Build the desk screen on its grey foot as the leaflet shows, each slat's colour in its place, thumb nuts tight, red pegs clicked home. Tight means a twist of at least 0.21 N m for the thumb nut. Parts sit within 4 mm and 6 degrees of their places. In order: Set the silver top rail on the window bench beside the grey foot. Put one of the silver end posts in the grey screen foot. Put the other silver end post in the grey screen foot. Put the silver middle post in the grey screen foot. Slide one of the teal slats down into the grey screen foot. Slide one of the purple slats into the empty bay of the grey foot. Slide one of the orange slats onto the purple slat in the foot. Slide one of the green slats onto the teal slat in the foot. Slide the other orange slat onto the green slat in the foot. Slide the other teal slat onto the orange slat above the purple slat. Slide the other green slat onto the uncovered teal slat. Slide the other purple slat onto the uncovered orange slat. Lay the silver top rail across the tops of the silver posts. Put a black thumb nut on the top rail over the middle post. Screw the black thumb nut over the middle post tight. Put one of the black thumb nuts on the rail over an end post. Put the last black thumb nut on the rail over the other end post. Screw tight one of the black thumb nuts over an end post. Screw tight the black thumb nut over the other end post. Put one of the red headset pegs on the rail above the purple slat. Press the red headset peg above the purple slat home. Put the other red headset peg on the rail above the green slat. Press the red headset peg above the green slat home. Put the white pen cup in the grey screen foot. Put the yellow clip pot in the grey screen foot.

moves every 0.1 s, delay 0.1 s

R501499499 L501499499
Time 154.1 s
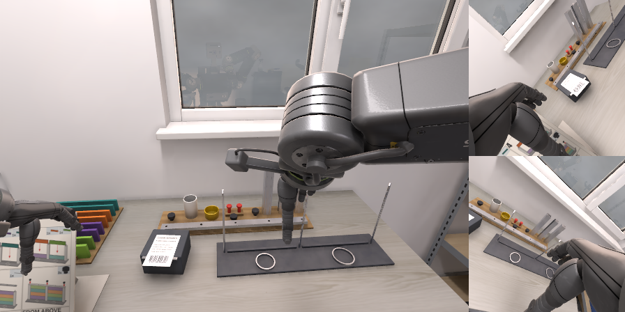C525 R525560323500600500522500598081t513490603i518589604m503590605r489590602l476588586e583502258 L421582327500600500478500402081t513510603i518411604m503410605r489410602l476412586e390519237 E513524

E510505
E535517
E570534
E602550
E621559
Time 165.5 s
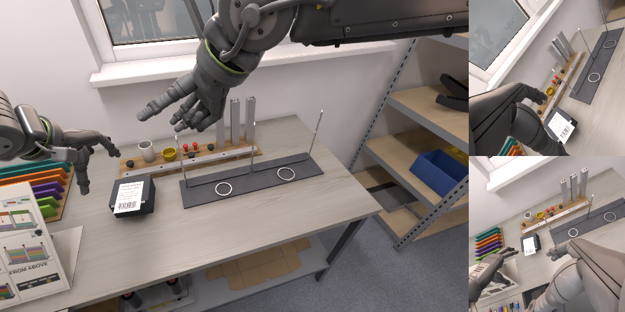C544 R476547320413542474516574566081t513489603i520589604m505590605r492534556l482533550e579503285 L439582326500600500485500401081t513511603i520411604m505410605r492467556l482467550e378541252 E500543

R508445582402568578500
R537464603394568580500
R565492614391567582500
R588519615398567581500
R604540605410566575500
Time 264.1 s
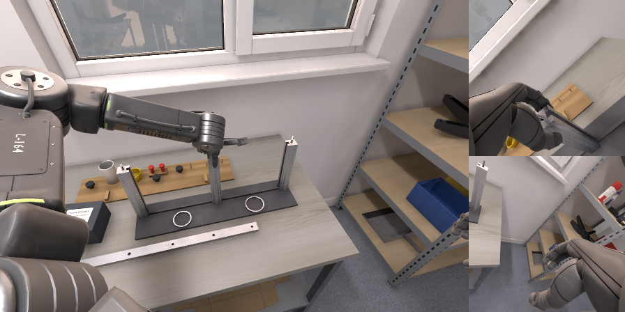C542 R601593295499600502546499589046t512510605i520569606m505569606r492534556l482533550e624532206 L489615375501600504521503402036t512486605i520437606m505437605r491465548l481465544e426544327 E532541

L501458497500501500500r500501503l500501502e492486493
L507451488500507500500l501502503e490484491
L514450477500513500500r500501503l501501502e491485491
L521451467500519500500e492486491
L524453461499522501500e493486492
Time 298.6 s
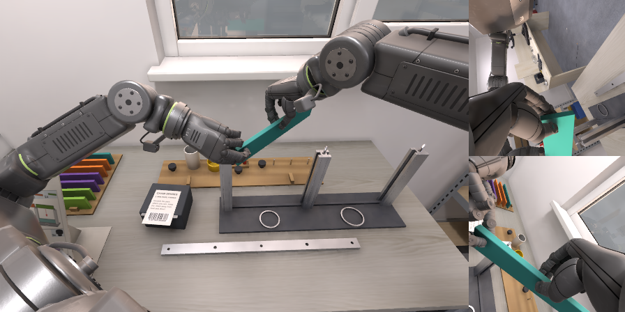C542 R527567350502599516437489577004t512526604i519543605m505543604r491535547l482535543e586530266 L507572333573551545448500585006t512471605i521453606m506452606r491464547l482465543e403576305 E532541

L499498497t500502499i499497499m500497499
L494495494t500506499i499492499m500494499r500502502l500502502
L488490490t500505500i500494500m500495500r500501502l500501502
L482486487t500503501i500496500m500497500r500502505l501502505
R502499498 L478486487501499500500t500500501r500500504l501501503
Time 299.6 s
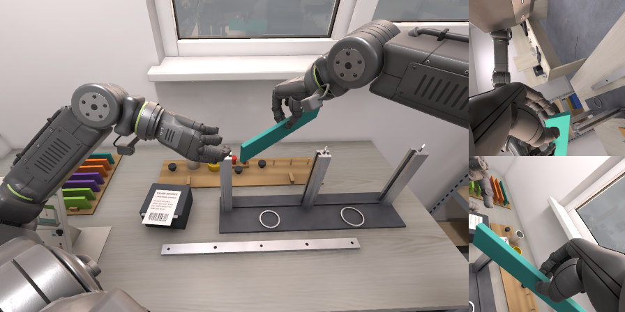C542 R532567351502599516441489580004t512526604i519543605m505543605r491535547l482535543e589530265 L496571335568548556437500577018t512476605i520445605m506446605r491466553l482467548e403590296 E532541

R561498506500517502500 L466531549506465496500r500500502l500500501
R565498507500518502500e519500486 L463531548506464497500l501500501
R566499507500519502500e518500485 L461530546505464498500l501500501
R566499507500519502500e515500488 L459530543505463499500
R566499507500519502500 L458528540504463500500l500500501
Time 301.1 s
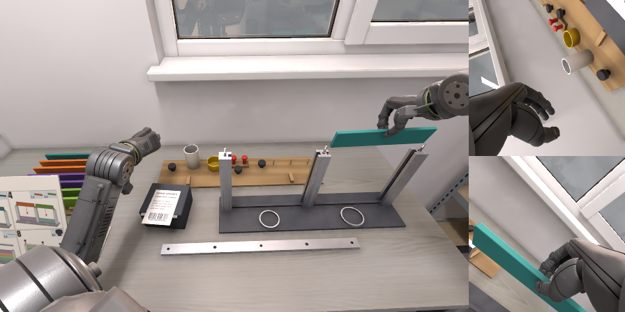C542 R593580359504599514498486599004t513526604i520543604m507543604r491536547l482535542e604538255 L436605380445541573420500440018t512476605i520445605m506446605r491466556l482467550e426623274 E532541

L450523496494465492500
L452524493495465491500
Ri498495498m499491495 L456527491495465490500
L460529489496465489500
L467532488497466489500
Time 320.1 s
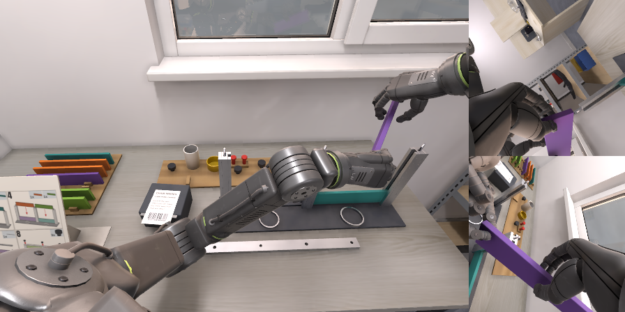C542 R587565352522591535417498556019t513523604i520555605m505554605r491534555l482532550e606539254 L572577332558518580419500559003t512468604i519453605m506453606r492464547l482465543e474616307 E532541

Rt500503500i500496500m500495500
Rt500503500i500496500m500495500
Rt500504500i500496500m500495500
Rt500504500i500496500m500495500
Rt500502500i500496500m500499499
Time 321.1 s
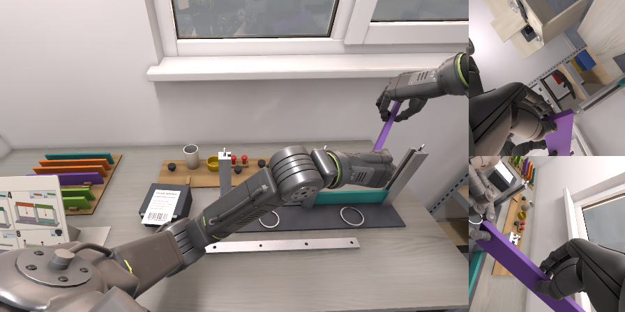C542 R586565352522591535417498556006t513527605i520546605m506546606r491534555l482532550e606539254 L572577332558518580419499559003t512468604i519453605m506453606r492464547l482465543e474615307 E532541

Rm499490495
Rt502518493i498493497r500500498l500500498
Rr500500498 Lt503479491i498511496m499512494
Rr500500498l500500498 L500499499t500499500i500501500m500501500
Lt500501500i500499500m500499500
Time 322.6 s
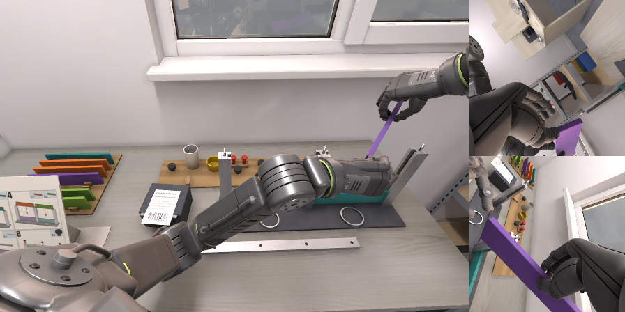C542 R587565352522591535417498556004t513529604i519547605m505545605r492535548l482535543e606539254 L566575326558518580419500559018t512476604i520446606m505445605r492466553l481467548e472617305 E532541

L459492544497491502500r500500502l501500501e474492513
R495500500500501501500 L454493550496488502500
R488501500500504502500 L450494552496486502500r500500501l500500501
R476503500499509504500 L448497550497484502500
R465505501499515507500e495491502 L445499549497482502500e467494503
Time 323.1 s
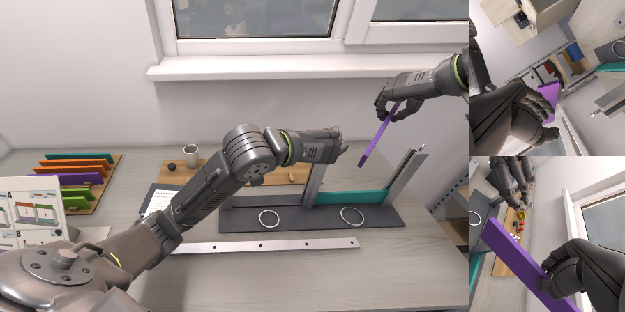C542 R585565352521592534419497558004t513529604i519547605m505545605r492536547l482535543e606539254 L548573344544524586411500546018t512476604i520446606m505445605r492466555l482467550e461614310 E532541

R454506502499520509500t500517494e492486504 L443502546498480501500e469497498
R446507503500523511500e487482507 L442504544497479501500e471500494
R440508503499525513500e481480511 L440507541498477500500e473502491
R438509503499527514500 L439510538498476500500e475504488
R437509503499527514500 L438513535498474500500e478507485
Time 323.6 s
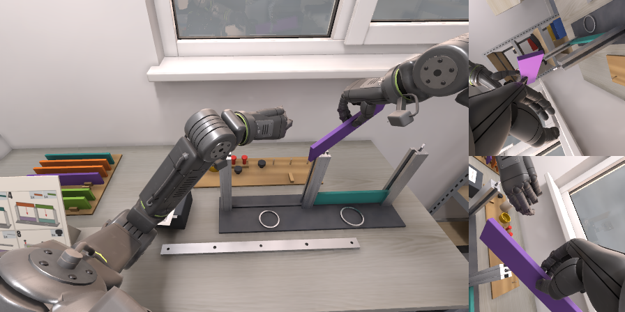C542 R564568354518595527441488580004t513529604i519547605m505545605r492536547l482535543e602533255 L524575364518528594402500519018t512476604i520446606m505445605r492466555l482467550e447613309 E532541

R438509503499527514500 L438515533499473501500e482508483
R439509503500527514500 L437517530499472500500e486509481
R440509503500527513500 L437520528499471500500e489511480
R447513502500524512500e462501522 L436522525499471500500e493512479
R459518501500518509500e473512520 L436523523499470500500
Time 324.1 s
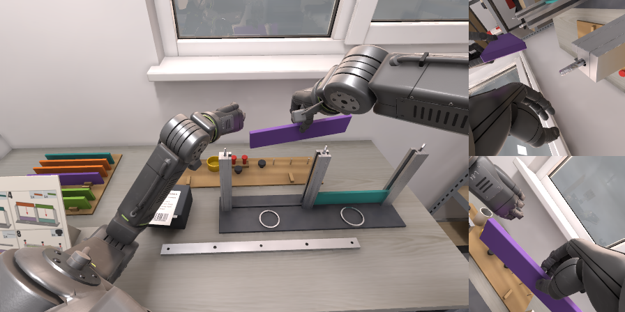C542 R539573356508598520478482596004t513529604i519547605m505545605r492536547l482535543e587525263 L497582378482531594402501481018t512476604i520446606m505445605r492466555l482467550e439616302 E532541

R475522500500512506500e487522516 L436525521499469500500
R489522499e496523512 L437526520498469500500
R497517499e501519507 L437528518498469499500
R499509498500500501500t499517494i500493498 L436529516498469499500
L435531514498468498500
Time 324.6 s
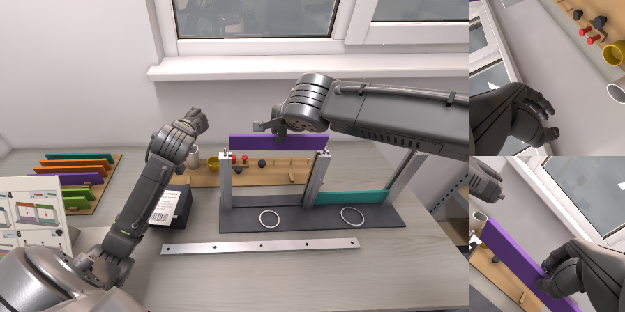C542 R530581356505598519493481598004t513529604i519547605m505545605r492536547l482535543e581531269 L468593387445533577419500442018t512476604i520446606m505445605r492466555l482467550e438620294 E532541

L435532513498468498500
Rt500517493m500489494 L435533512497469496500
L436533511497469496500
L436534510497470494500
L436535510497470493500
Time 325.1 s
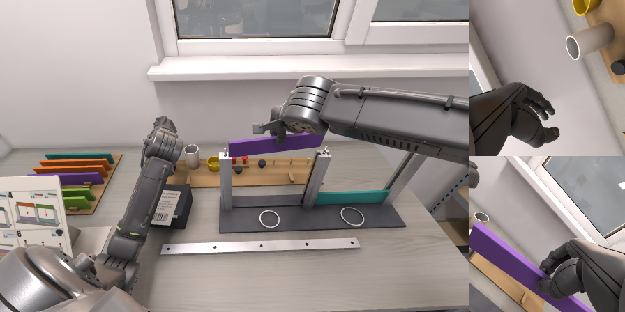C542 R530582356504598519493481598004t512529604i520545605m508545605r492536547l482535543e582532270 L440606392420539545452501412018t512476604i520446606m505445605r492466555l482467550e442623291 E532541

Rt501518493i498496498m497490494 L436536510497472490500
L436536510497473488500
L438535510497475485500
L443533510498478483500
L451529508499483483500
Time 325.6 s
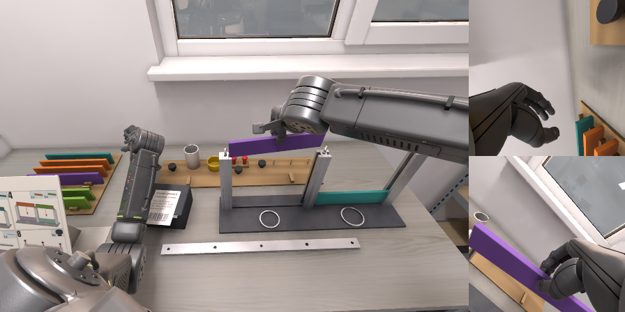C542 R530582356504598519493481598004t512529604i519545605m508545605r492536547l482535543e582532270 L413622396417554509489501401018t512476604i520446606m505445605r492466555l482467550e445621297 E532541

L461524506500489486500
L470520503500494490500
Rt502518494m496489494 L476518501
L481516500
L484514499
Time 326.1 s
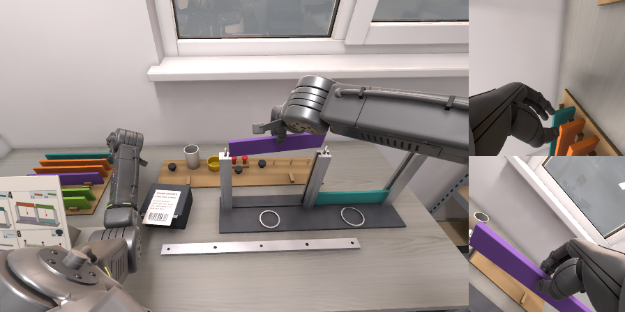C542 R530582356504598519493481598004t512529604i519546605m505546605r492536547l482535543e582532270 L398632398426567498503500400018t512476604i520446606m505445605r492466555l482467550e443616304 E532541

L488511498
L493506498
hold
hold
Ri499492497
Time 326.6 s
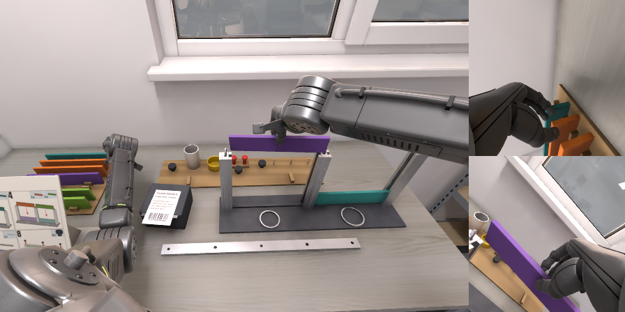C542 R530582356504598519493481598004t513529605i519547605m502544605r492536547l482535543e582532270 L394636398426567498503501400018t512476604i520446606m505445605r492466555l482467550e441615303 E532541

hold
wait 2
R501499498t500518493 L501498498
R502499498
hold
hold
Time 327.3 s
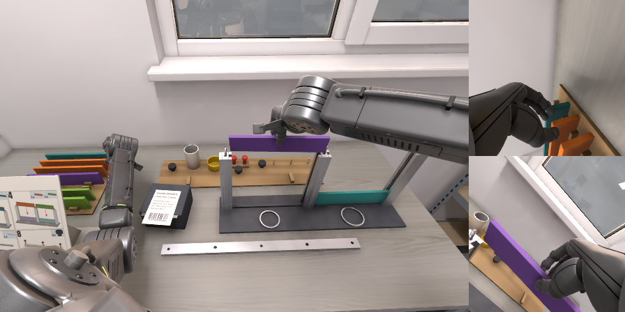C542 R530582356504598519493481598004t513529605i520547605m502544605r492536547l482535543e582532269 L394636398426567498503501400018t512476604i520446606m505445605r492466555l482467550e441615303 E532541

hold
R500499499499497500500t499518493m502490494 L501499499
R501498499499493501500
R501498499499491501500
R502498498499491501500
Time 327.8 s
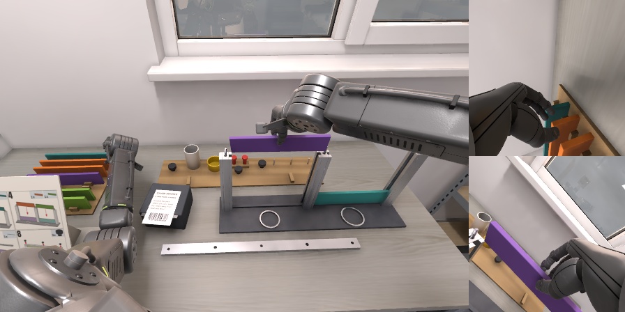C542 R530582356503598518488482598004t512529605i520547605m501544604r492536547l482535543e583533269 L394636398426567498503501400018t512476604i520446606m505445605r492466555l482467550e441615303 E532541

R501498498500494501500
hold
hold
hold
Rt498518493m503489494
hold
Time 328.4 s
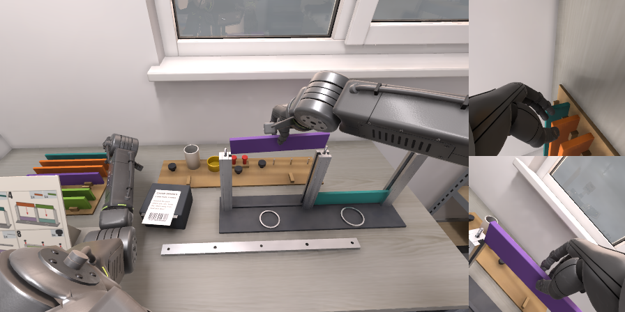C542 R530581356501598518482482597004t512529605i520547605m501544604r492536547l482535543e585534269 L394636398426567498503501400018t512476604i520446606m505445605r492466555l482467550e441615303 E532541

R501499498499499500500m502490495
R501499498499499501500m499492496
R501501498499499502500
R500502498499499501500t500518493m500490495
R500504498
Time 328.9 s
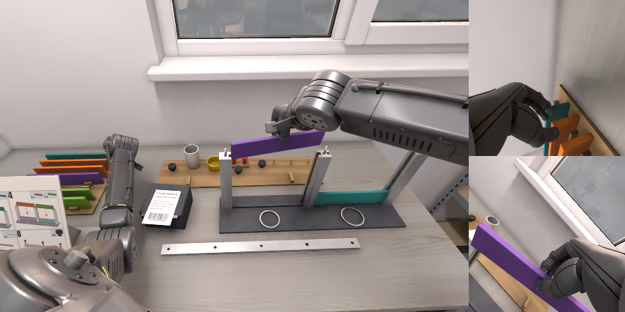C542 R530582356500599517481483597004t510529604i520545605m505546605r492536547l482535543e585534269 L394636398426567498503501400018t512476604i520446606m505445605r492466555l482467550e441615303 E532541

R500505498
R500505497
R500504495t502518493
R500502495
R499501496499500500500
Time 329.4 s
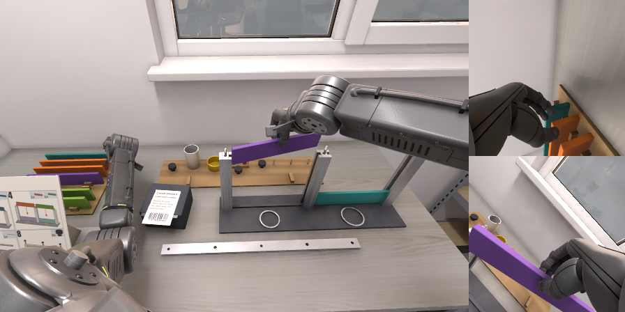C542 R530584355499599516481484597004t510529604i520545604m505546606r492536547l482535543e585535269 L394636398426567498503501400018t512476604i520446606m505445605r492466555l482467550e441615303 E532541

R498501498498501500500
R496501501497500500500
R496502502497500501500t503518494m499489494
R498502502498500502500
R501502500499500503500
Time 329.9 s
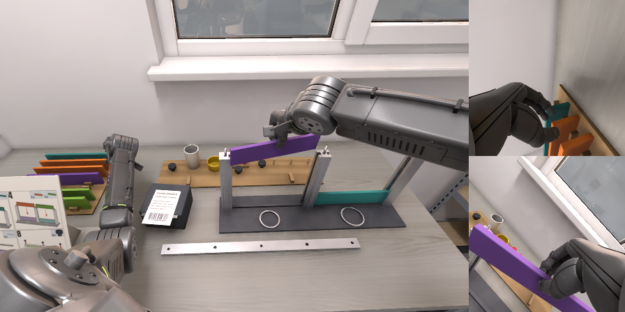C542 R529585355499599514481487597004t510529604i520545604m506546606r492536547l482535543e584536270 L394636398426567498503501400018t512476604i520446606m505445605r492466555l482467550e441615303 E532541

R502501498499500502500
R502501498497500501500
R501502499495500500500
R501503503492501500500e490511507
R502504506489501501500e486520511
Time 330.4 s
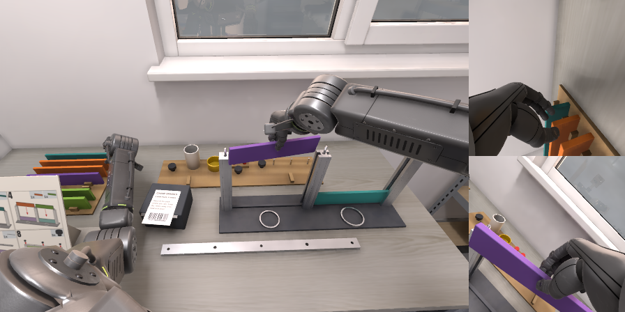C542 R529586356497599510481490598004t511529605i520545605m506546605r492536547l482535543e583537270 L394636398426567498503501400018t512476604i520446606m505445605r492466555l482467550e441615303 E532541

R502504506489500502500t503518493
R501503503492500501500
hold
hold
hold
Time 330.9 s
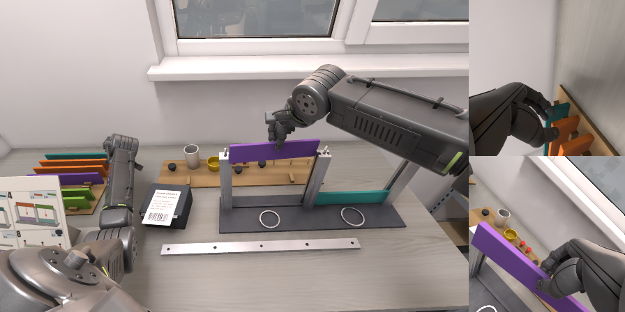C542 R530588358496600497482502598004t512529605i520546605m506546605r492536547l482535543e579543273 L394636398426567498503501400018t512476604i520446606m505445605r492466555l482467550e441615303 E532541

hold
R501494498
R501488498
R501484498501500500500
R500484497503500500500
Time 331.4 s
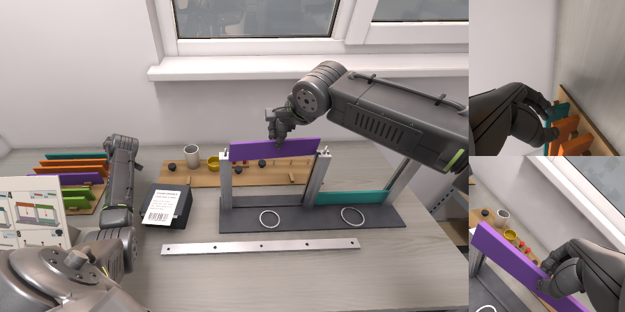C542 R530585358496600497482502598004t512529605i520546605m506546605r492536547l482535543e579542273 L394636398426567498503501400018t512476604i520446606m505445605r492466555l482467550e441615303 E532541

R501488495508500499500
R501492493513500498500
R502495492514499497500
R501497492513499498500
R500498494509499499500
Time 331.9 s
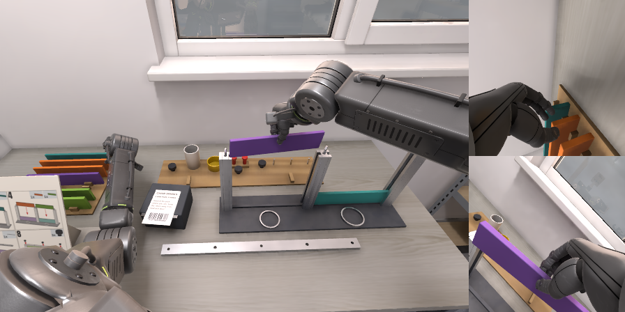C542 R530582356498599511482489598004t512529605i520546605m506546605r492536547l482535543e583539271 L394636398426567498503501400018t512476604i520446606m505445605r492466555l482467550e441615303 E532541

R500499497t503518493m498488494
hold
hold
Rm502489493
hold
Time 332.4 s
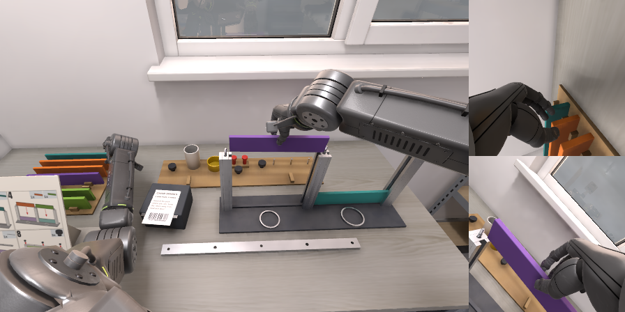C542 R530582356499599517481483597003t514529605i520547605m501543604r492536547l482535543e586539269 L394636398426567498503501400018t512476604i520446606m505445605r492466555l482467550e441615303 E532541

R500499498500499499500
R500499498501498498500t498519492m498494496
R501498498501497497500
R501498498502496497500
Rt497518493m498492496
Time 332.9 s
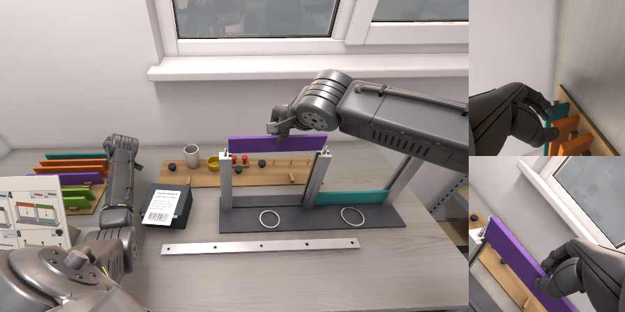C542 R530581356501598517478483596004t515529604i520547605m507544605r492536547l482535543e586539269 L394636398426567498503501400018t512476604i520446606m505445605r492466555l482467550e441615303 E532541

R500499498501498499500
hold
hold
hold
R501499498502504500500
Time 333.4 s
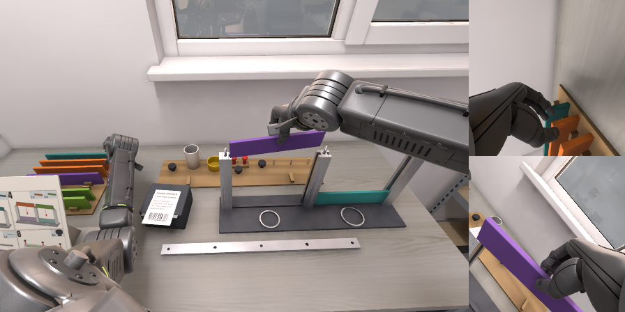C542 R530581356502598518476483595004t514529604i520546605m507545605r492536547l482535543e586538269 L394636398426567498503501400018t512476604i520446606m505445605r492466555l482467550e441615303 E532541

R501499498503508499500
R501499497504511498500
R501499497504510498500e493493502
R501499498503507499500m498490494
hold
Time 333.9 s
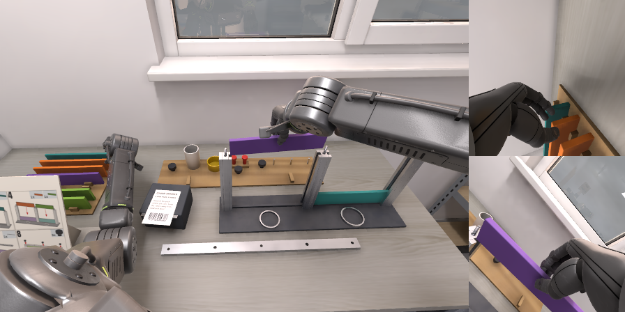C542 R531581356506597522486479597004t514529604i520546605m507545605r492536547l482535543e585537269 L394636398426567498503501400018t512476604i520446606m505445605r492466555l482467550e441615303 E532541

hold
hold
R500499498499500501500
R500499498
R501501498499501501500
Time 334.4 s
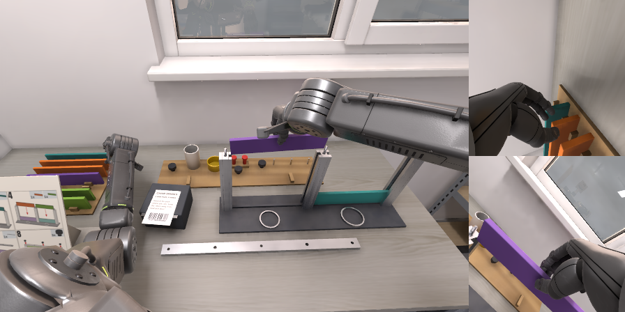C542 R531581356506597522488479597004t514529604i520546605m507545605r492536547l482535543e585536269 L394636398426567498503501400018t512476604i520446606m505445605r492466555l482467550e441615303 E532541

R501503499
R501505498
R500505498
R500504496
R500502494t498518493i499494498m498491495
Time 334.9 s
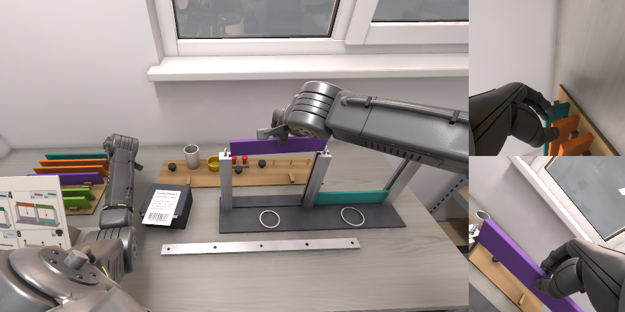C542 R531583356505598521489479597004t514529604i520546605m507545605r492536547l482535543e585537270 L394636398426567498503501400018t512476604i520446606m505445605r492466555l482467550e441615303 E532541

R499502495499500500500
R498502496498500500500
R497502500497500500500
R496501502497500501500
R497501502498500502500
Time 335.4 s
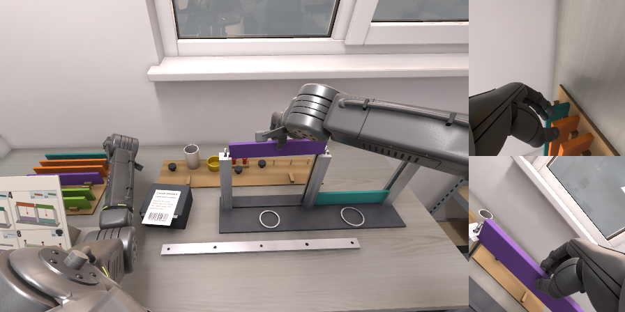C542 R530584355505598519489482598004t514529604i520546605m507545605r492536547l482535543e585538270 L394636398426567498503501400018t512476604i520446606m505445605r492466555l482467550e441615303 E532541

R499502501499500503500
R501502499499500502500
R502501497498500501500
R501501499496500501500
R501502501493500501500
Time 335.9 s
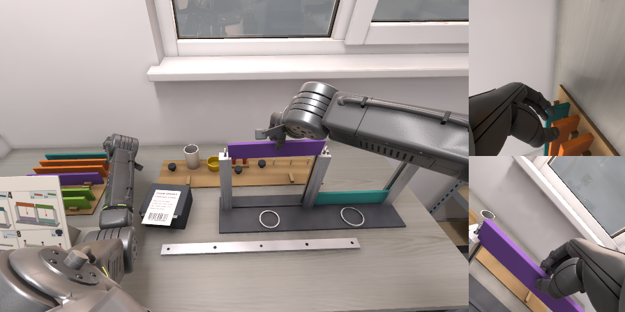C542 R530586356503599516490484598004t513529604i520546605m507545605r492536547l482535543e584539271 L394636398426567498503501400018t512476604i520446606m505445605r492466555l482467550e441615303 E532541

R502504505490500501500e489514508
R502504506488500501500
R502504504491500501500
hold
hold
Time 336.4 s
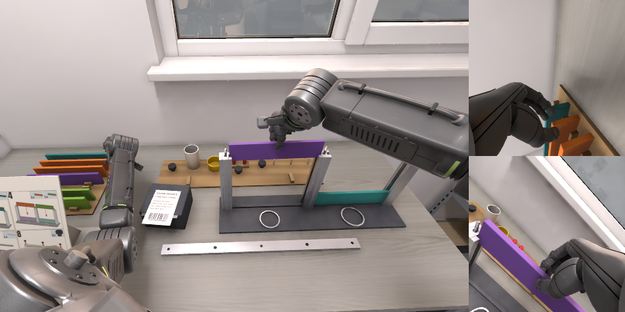C542 R530588357501600503490497599004t513529604i520546605m507545605r492536547l482535543e580543273 L394636398426567498503501400018t512476604i520446606m505445605r492466555l482467550e441615303 E532541

R501498498500500500500
hold
hold
R500499499
hold
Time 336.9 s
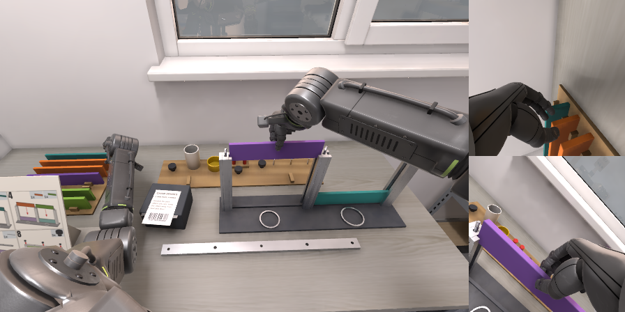C542 R530587357501600502490498599004t513529604i520546605m507545605r492536547l482535543e580543273 L394636398426567498503501400018t512476604i520446606m505445605r492466555l482467550e441615303 E532541

R500504498
R500512498e500517503
R500523498e501524503
R501536498e502530502
R501545498e502537502
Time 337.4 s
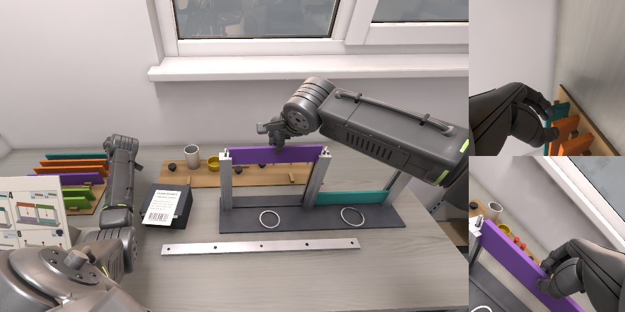C542 R530592357501600502490498599004t513529604i520546605m507545605r492536547l482535543e580547274 L394636398426567498503501400018t512476604i520446606m505445605r492466555l482467550e441615303 E532541

R501551498e499539502
R500553497e498542500
R500554497e496545498
R500554498501501501500e495541497
R501555498e493540496
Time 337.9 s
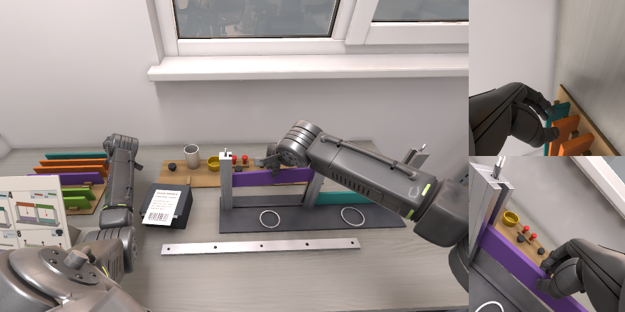C542 R530614357501600502490498599004t513529604i520546605m507545605r492536547l482535543e581562274 L394636398426567498503501400018t512476604i520446606m505445605r492466555l482467550e441616303 E532541

R501551498e491537496
R500544497e491533495
R500535497
R500526498
R500516498
